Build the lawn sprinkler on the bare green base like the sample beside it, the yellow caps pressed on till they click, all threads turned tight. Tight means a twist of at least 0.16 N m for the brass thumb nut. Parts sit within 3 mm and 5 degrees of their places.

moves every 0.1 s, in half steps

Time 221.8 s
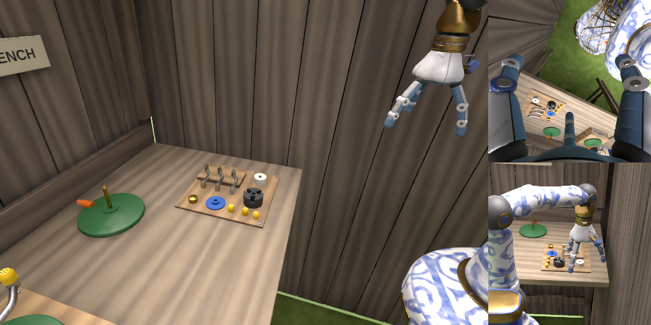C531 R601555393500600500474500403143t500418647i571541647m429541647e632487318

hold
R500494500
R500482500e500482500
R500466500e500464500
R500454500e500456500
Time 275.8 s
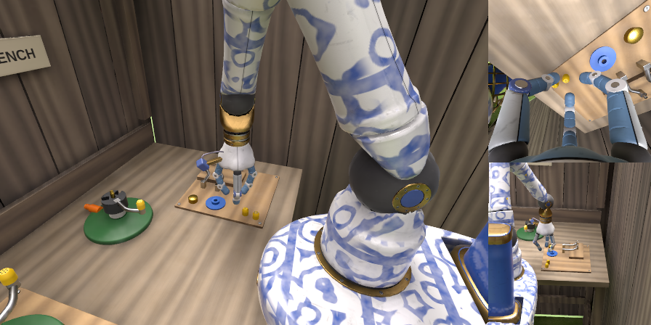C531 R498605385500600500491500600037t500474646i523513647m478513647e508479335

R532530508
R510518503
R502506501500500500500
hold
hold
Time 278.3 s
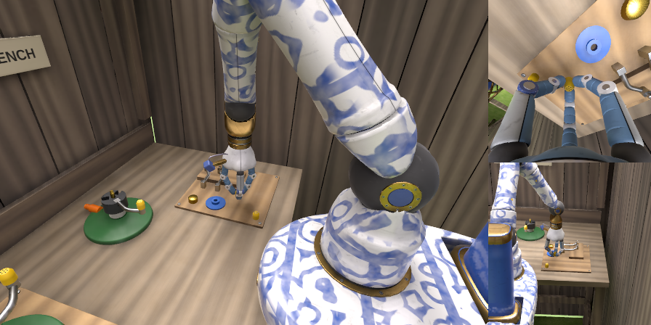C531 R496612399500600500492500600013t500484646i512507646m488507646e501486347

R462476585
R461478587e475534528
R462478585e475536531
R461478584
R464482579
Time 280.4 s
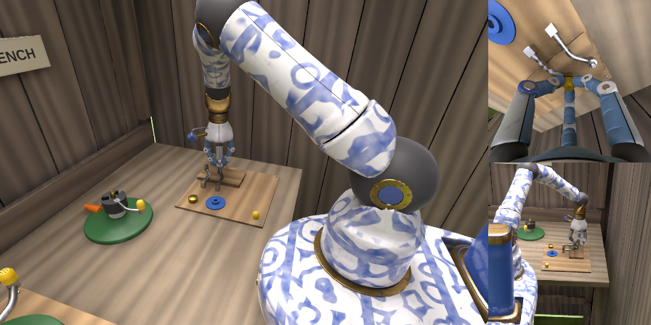C531 R481612432500600500491500600013t500484646i512507646m488507646e491504365

hold
hold
hold
R500500500t500504499i495497498m505497498
R500502500t500499500i499500500m501500500
Ri501501500m499501500
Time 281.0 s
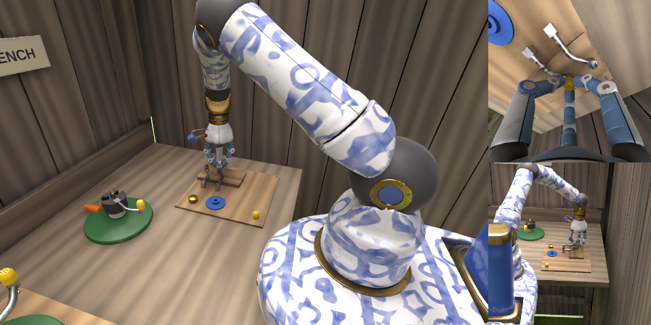C531 R481613432500600500491500600014t500483646i513507646m488507646e491505365

Rt500499500i501501500m499501500
R500496500t500499499i502501499m498501499
R500488500t500499500
R501478498
R500474497i502501500m498501500
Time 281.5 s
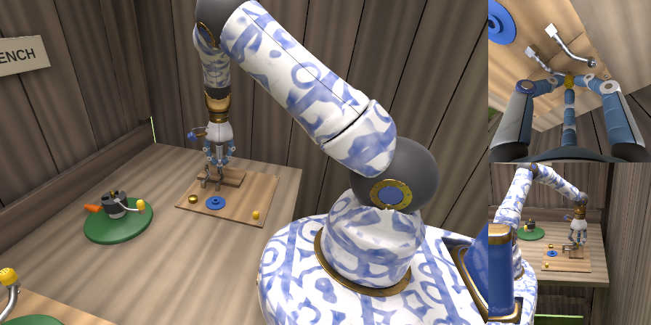C531 R482610432500600500492500600019t500481646i515508646m486508646e492504365

R500478497i502501501m498501501
R500484497m498501501
R501490498
R500496500m499501500
hold
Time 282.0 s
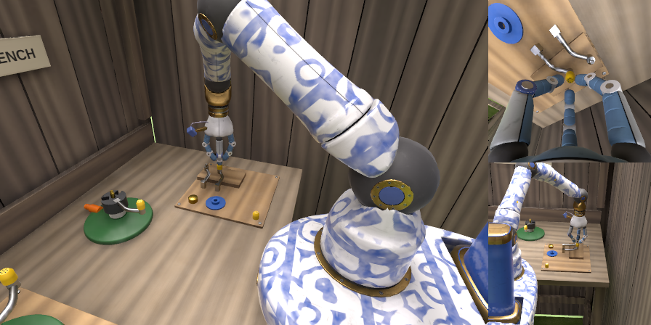C531 R481607432500600500491500600022t500481646i517509647m484509647e492501363

hold
hold
Rt500504500i495498500m504498500
hold
R500502500t500504500i495498500m504498500
Rt500504500i495497500m504497500
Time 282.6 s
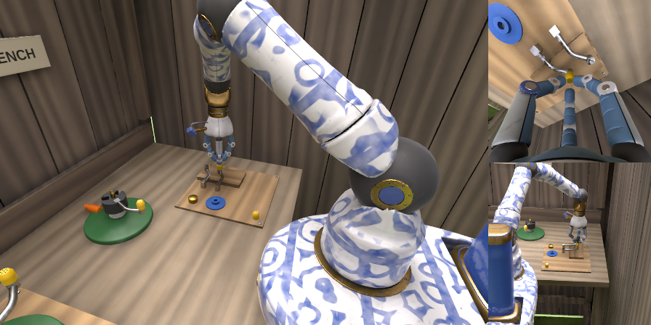C531 R481607432500600500492500600014t500485646i512507647m487508646e492502363

R500502500t500504500i495497500m504497500
R500502500t500504500i495497500m504497500
R500504500t500504501i495497500m504498500
R500504500t500504501i495497500m505498500
R500506500t500505500m505498500
